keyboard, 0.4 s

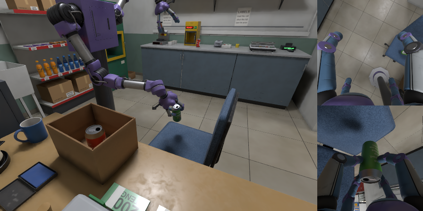R 123 560 961, 50 79 36, 30 -55 78, 63, tips 0 -41 179, 42 0 179, 1 42 179, -42 0 178. L 85 21 1469, 43 90 1, 65 -30 -70, 195, tips 0 110 179, 110 0 179, 0 -110 179, -110 0 179. Camera 1283, 0 48 88, 100 1 0

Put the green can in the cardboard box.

R> a39 r63 s62 k2 e13 j4 x15
